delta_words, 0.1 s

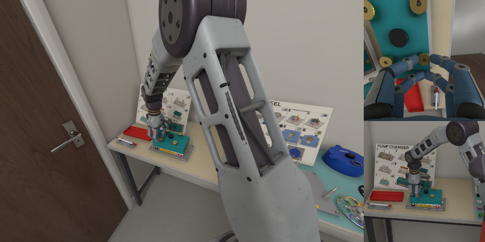R -131 441 521, 0 100 1, -43 1 -90, 19, tips 18 -17 146, 18 18 146, -18 6 142, -18 -6 142. Base. Head -18 33. Camera 541, 0 54 84, 100 0 0

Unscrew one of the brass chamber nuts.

R left 2 near 8 ccw 28 close 15t500517493i500478490m500489495r500511495 B500500500 E501500
